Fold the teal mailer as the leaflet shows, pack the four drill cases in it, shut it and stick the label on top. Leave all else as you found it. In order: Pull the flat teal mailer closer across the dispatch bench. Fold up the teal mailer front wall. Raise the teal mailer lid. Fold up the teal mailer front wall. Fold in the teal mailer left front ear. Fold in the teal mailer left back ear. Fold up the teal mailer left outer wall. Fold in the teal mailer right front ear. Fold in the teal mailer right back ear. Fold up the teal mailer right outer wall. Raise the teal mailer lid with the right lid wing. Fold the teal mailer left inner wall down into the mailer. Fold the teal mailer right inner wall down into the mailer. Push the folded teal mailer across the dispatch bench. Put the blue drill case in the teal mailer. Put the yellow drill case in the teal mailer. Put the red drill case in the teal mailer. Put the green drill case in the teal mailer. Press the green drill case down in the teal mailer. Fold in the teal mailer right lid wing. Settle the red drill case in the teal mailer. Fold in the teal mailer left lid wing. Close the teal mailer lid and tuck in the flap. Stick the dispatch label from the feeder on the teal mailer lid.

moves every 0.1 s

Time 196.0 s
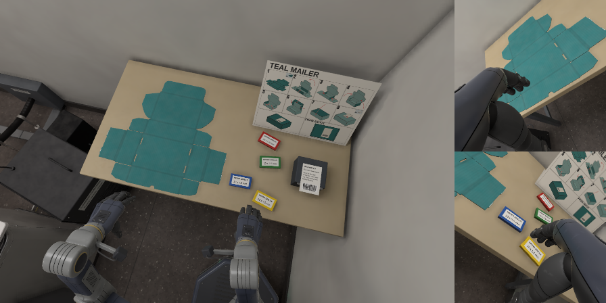C571 R513717259500600500519500598096t515488623i521606624m504606625r487607622l472604602e517732197 L420703267500600500480500402096t515512623i521394624m504394625r487393622l472396602e399718207

R501499499 L501499499
R501497499 L501497499
R501491499e500492500 L501491499e500492500
R501484499e500484499 L501483498e500484499
R501477498e500478500 L501477498e500479500
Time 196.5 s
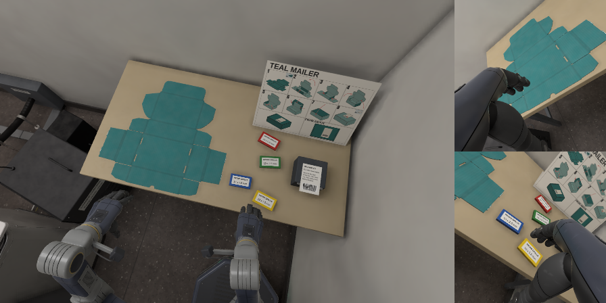C571 R513712259500600500519500598096t515488623i521606624m504606625r487607622l472604602e517728198 L420697267500600500480500402096t515512623i521394624m504394625r487393622l472396602e399714207

R501473498e499475502 L501473498e499475502
R501475499e499476502 L501474499e499476502
R501478499e500479501 L501478499e500479501
R501480499e500480500 L501479499e500481500
R501481499e500481499 L501480499e500481500
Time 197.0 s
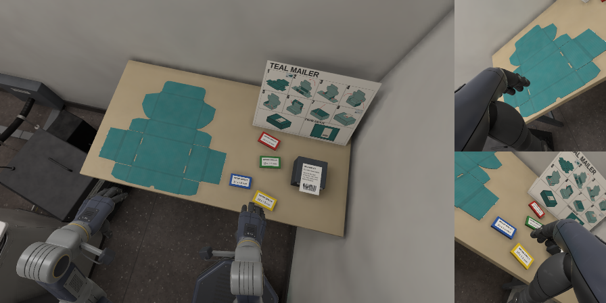C571 R513699259500600500520500598096t515488623i521606624m504606625r487607622l472604602e517716198 L420684267500600500480500402096t515512623i521394624m504394625r487393622l472396602e399701208

R501481498e500481499 L501481498e500482499
R501482498e501482499 L501482498e501483499
R501487498e502486497 L501487499e502487498
hold
R500499499
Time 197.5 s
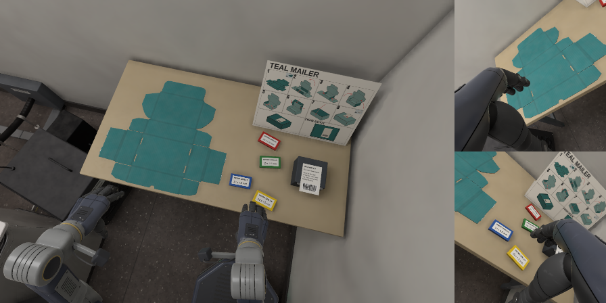C571 R513693259500600500520500598096t515488623i521606624m504606625r487607622l472604602e517708197 L420678267500600500480500402096t515512623i521394624m504394625r487393622l472396602e399693207

hold
hold
L501498498
L505500501
L519508514500502501500e498496499
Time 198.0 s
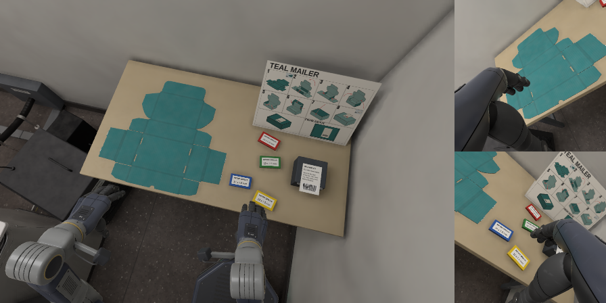C571 R513693259500600500519500598096t515488623i521606624m504606625r487607622l472604602e517708197 L421679268500600500480500402096t515512623i521394624m504394625r487393622l472396602e399693208

L534516527500503502500e495488499
L539519531500503502500e496487503
L540520531500503501500e503494514
L539520531500503501500e511499525
L539520532500503501500e515503528
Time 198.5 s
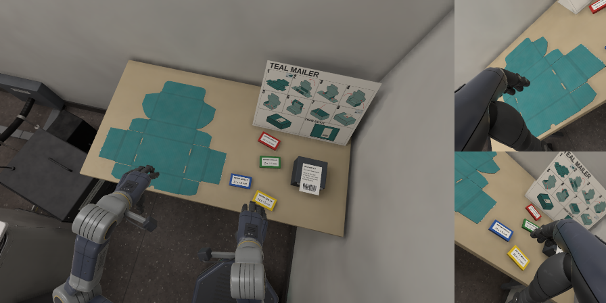C571 R513693259500600500520500598096t515488623i521606624m504606625r487607622l472604602e517708197 L442690286497600498474497404096t515512623i521394624m504394625r487393622l472396602e400689214

L540520532501503501500e517503528
L540520531501503502500
L540520531501503502500
L539519531501504501500
L539519531500504501500
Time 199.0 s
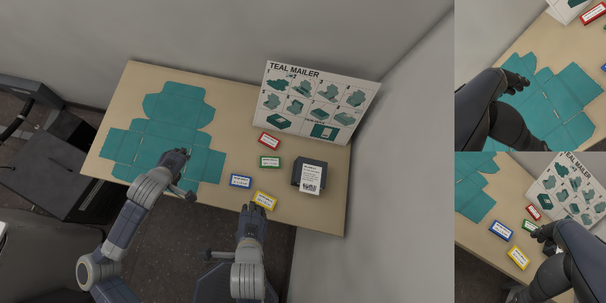C571 R513693259500600500519500598096t515488623i521606624m504606625r487607622l472604602e517708197 L463702304494600498467496406096t515512623i521394624m504394625r487393622l472396602e411690230

L536518528500503502500
L522510516
L507502504
hold
hold
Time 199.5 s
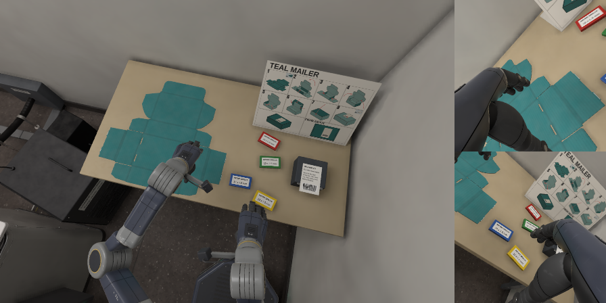C571 R513693259500600500519500598096t515488623i521606624m504606625r487607622l472604602e517708197 L471706310492600498466496406096t515512623i521394624m504394625r487393622l472396602e418689236

hold
hold
L502499499
hold
hold
L501499498
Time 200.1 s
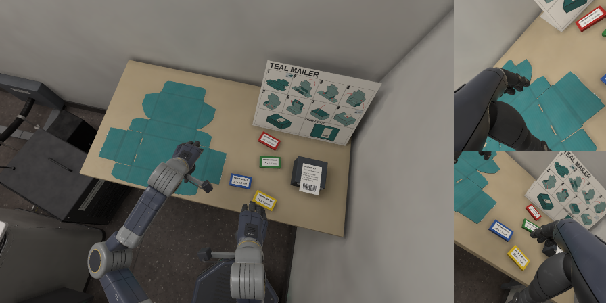C571 R513693259500600500520500598096t515488623i521606624m504606625r487607622l472604602e517708197 L471706310492600499466496406096t515512623i521394624m504394625r487393622l472396602e418689236

B500502500
B500507500
L500499499 B499514499
B498521499
B498528499
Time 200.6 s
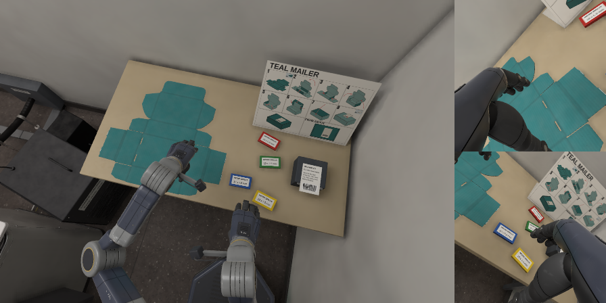C571 R507693260500600500520500598096t515488623i521606624m504606625r487607622l472604602e511708198 L465706311492600499466496406096t515512623i521394624m504394625r487393622l472396602e413690237

B498534499
B498539499
B497544499
B497549498
B497553498
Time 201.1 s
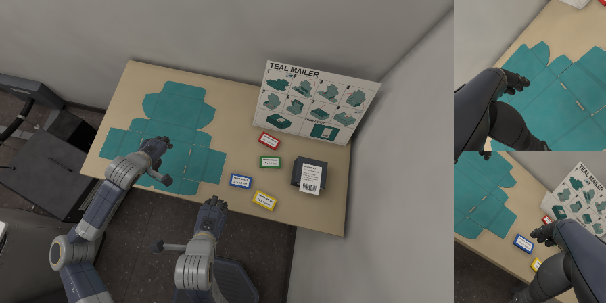C571 R483692264500600500520500598096t515488623i521606624m504606625r487607622l472604602e489708201 L441706315492600499465496406096t515512623i521394624m504394625r487393622l472396602e390690241

B496556498
B496559498
B496561498
B496562498
B496561498
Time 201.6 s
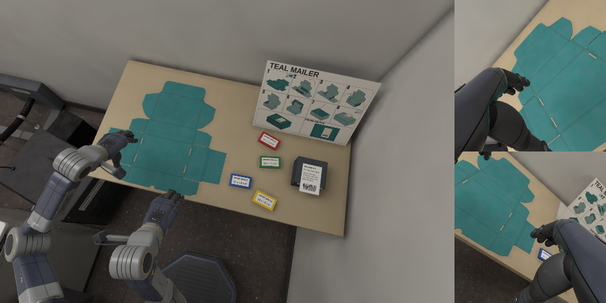C571 R450692268500600500521500598096t515488623i521606624m504606625r487607622l472604602e456708206 L409706320492600499464496407096t515512623i521394624m504394625r487393622l472396602e358690246

B497561498
B497560498
B496557498
B496554498
B497551499
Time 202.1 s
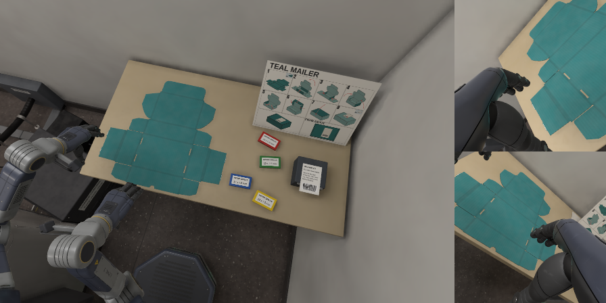C571 R422693273500600500522500598096t515488623i521606624m504606625r487607622l472604602e424708211 L381706325492600499464496407096t515512623i521394624m504394625r487393622l472396602e327689252

B497547499
B497541499
B498536498
B498530499
B499524499
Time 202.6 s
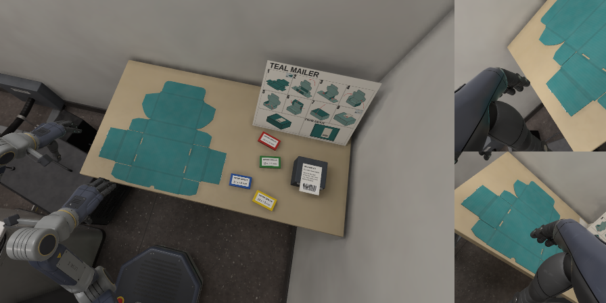C571 R399693277500600500522500598096t515488623i521606624m504606625r487607622l472604602e403708214 L358706329492600499463496407096t515512623i521394624m504394625r487393622l472396602e305689256

B499517499
B499510500
hold
hold
hold
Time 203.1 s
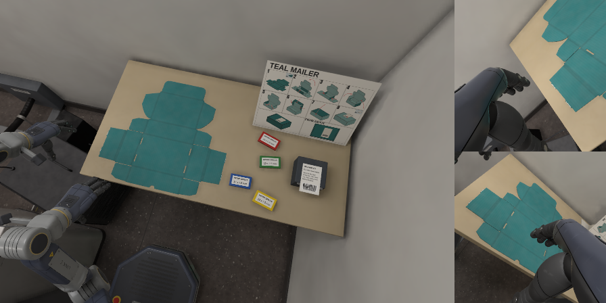C571 R396692277500600500522500597096t515488623i521606624m504606625r487607622l472604602e398708215 L355706329492600499463496407096t515512623i521394624m504394625r487393622l472396602e300689257

hold
hold
hold
hold
hold
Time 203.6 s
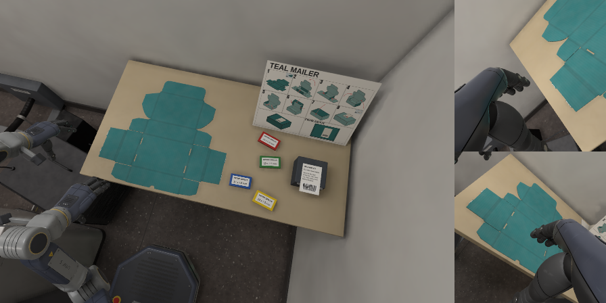C571 R395693277500600500522500598096t515488623i521606624m504606625r487607622l472604602e398708215 L355706329492600499463496407096t515512623i521394624m504394625r487393622l472396602e300689257

hold
R501499499
R501498501501499500500
R502496505502499500500e504499506
R503493510504498499500e508499511
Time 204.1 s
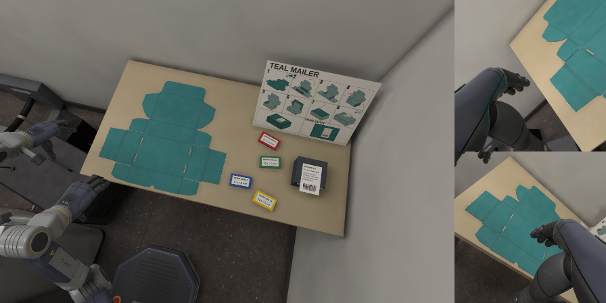C571 R396691279501600502521498598096t515488623i521606624m504606625r487607622l472604602e398708216 L355706329492600499463496407096t515512623i521394624m504394625r487393622l472396602e300689257

R504491514505497499500e510499514
R505490517506496499500e513499516
R506488520507495498500e517498518
R508487522507495498500e520498520
R509487525508495497500e524498522
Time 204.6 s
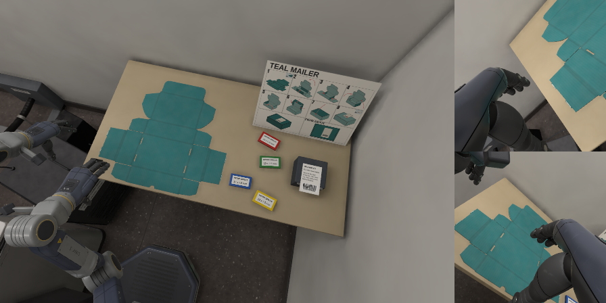C571 R399685291504599514512485598096t515488623i521606624m504606625r487607622l472604602e407707225 L355706329492600499463496407096t515512623i521394624m504394625r487393622l472396602e300689257

R511488527508494496500e528498523
R513489527507493496500e532497523
R516491527507493495500e536497522
R519494527506493494500e540497520
R521498527505493494500e544496518
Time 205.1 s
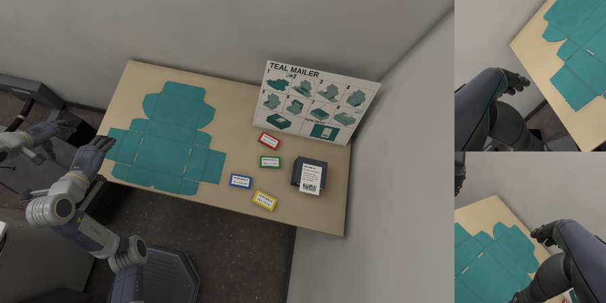C571 R407681308512596527497473596096t515488623i521606624m504606625r487607622l472604602e425705238 L355706329492600499463496407096t515512623i521394624m504394625r487393622l472396602e300690257

R524503526503494494500e547496514
R529509524501494494500e549496511
R533514522499494495500e551496507
R536519520497496496500e552495502
R540523516496497496500e552494498
